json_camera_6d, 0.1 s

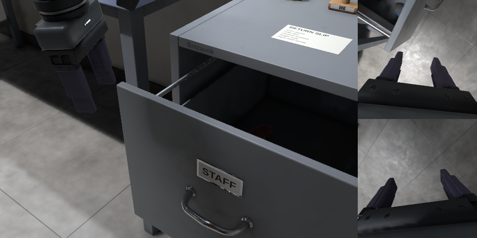R -241 143 283, 6 79 62, 30 57 -76, 94. L -124 -44 561, 17 77 61, -27 63 -73, 61. Camera 640, -2 -81 -59
{"right": {"position": [-0.241, 0.143, 0.283], "rotation": [0.952, -0.231, 0.202, 0.301, 0.574, -0.762], "gripper": 0.094}, "left": {"position": [-0.124, -0.044, 0.561], "rotation": [0.948, 0.039, -0.315, -0.267, 0.633, -0.727], "gripper": 0.061}}

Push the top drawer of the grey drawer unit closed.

{"right": {"position": [-0.241, 0.143, 0.283], "rotation": [0.952, -0.231, 0.202, 0.301, 0.574, -0.762], "gripper": 0.094}, "left": {"position": [-0.104, -0.018, 0.541], "rotation": [0.929, -0.083, -0.361, -0.207, 0.693, -0.691], "gripper": 0.021}}
